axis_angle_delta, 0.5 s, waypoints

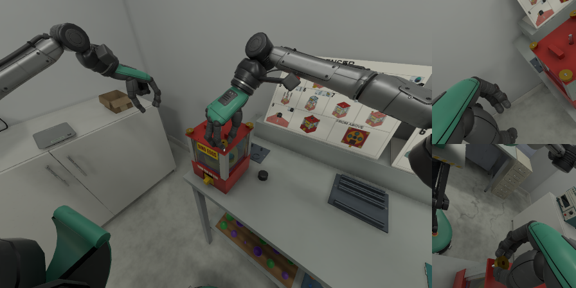R 430 162 1040, 2 4 -100, -83 56 0, 16, tips 14 32 124, 24 60 125, 7 65 125, -10 43 56, -22 41 51. L 458 440 1087, 0 -1 -100, -97 25 0, 31, tips 15 -24 125, 24 -70 125, 6 -70 125, -10 -41 66, -22 -39 59. Base. Head 25 34. Camera 133 38 1309, 68 35 -65, 42 -91 -5

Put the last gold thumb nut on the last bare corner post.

right position: 0.0 -0.1 -0.8; rotation: 1.00 -0.02 0.00 1.1; gripper: 0.1; thumb: 0.3 1.9 -0.7; index: -0.1 -0.6 -0.2; middle: -0.1 -1.3 -0.6; ring: 0.0 0.0 0.0; little: 0.0 0.0 0.0
left position: 0.0 0.0 0.0; gripper: 3.1; thumb: 0.0 0.0 0.0; index: 0.0 0.0 0.0; ring: 0.0 0.0 0.0; little: 0.1 0.0 0.0
head: -0.1 0.0
